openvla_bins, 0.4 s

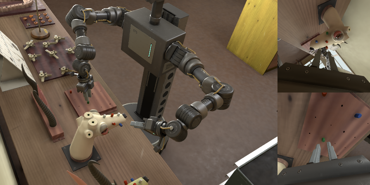R -288 25 1507, 4 77 64, 31 -62 72, 23. L -17 145 1191, -81 -6 58, -52 -39 -76, 19. Base. Camera 1162, 13 -72 -68

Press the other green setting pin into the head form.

128 130 129 128 128 126 52 129 129 129 118 127 126 45 128 128 128
